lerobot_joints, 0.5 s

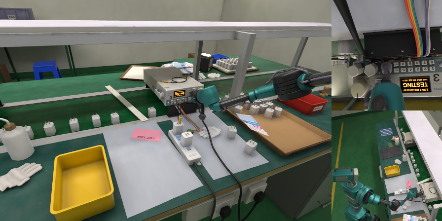R joints 49 53 -65 57 2 -38 91, 519 -562 74, 58 -58 -57, 64 76 -13, 40. Torso joints 479. Camera 327 260 496, 32 -80 -50, -92 -39 3
{"j1.pos": 49.1, "j2.pos": 52.8, "j3.pos": -65.2, "j4.pos": 56.5, "j5.pos": 1.8, "j6.pos": -38.5, "j7.pos": 90.5, "grip.pos": 100, "t1.pos": 479.2}

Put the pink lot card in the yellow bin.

{"j1.pos": 44.0, "j2.pos": 61.9, "j3.pos": -62.9, "j4.pos": 77.4, "j5.pos": 2.3, "j6.pos": -49.9, "j7.pos": 92.9, "grip.pos": 100, "t1.pos": 479.3}
